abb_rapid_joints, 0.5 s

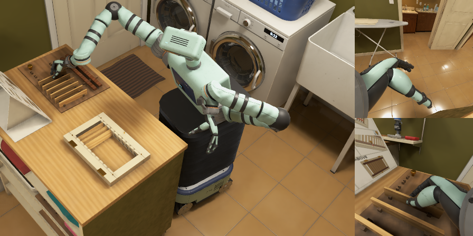R joints 128 89 -124 106 -152 72 -46, 645 -441 38, 60 11 -79, 18 -98 0, 0, tips 13 32 105, 13 47 106, 5 37 62. L joints 91 132 -26 140 -129 133 -66, 370 398 255, 72 2 -69, 26 -93 25, 81, tips 13 10 103, 18 -89 104, 3 -89 105. Torso joints 100. Base. Camera 1101 1128 1505, -43 -52 -74, -83 55 10
T_ROB_R: MoveAbsJ [127.8,89.3,-124.2,105.9,-152.5,71.9,-46.1], vmax, fine, tool0;
T_ROB_R: g_MoveTo 0.0;
T_ROB_R: Set_thumb [12.9,32.2,105.2];
T_ROB_R: Set_index [13.4,46.8,106.0];
T_ROB_R: Set_middle [4.9,36.5,62.2];
T_ROB_L: MoveAbsJ [91.4,132.3,-26.0,140.5,-129.3,133.3,-66.1], vmax, fine, tool0;
T_ROB_L: g_MoveTo 80.6;
T_ROB_L: Set_thumb [12.7,10.3,103.3];
T_ROB_L: Set_index [17.8,-89.0,104.3];
T_ROB_L: Set_middle [3.4,-89.5,105.3];
Set_torso [99.8];
Set_base [0.0,0.0,0.0];

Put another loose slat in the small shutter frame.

T_ROB_R: MoveAbsJ [137.9,89.5,-125.0,106.6,-145.0,77.9,-54.3], vmax, fine, tool0;
T_ROB_R: g_MoveTo 0.6;
T_ROB_R: Set_thumb [13.0,39.2,102.7];
T_ROB_R: Set_index [14.5,40.6,103.9];
T_ROB_R: Set_middle [5.4,36.6,57.9];
T_ROB_L: MoveAbsJ [91.4,132.3,-26.0,140.4,-129.3,133.3,-66.2], vmax, fine, tool0;
Set_base [0.0,0.2,0.0];
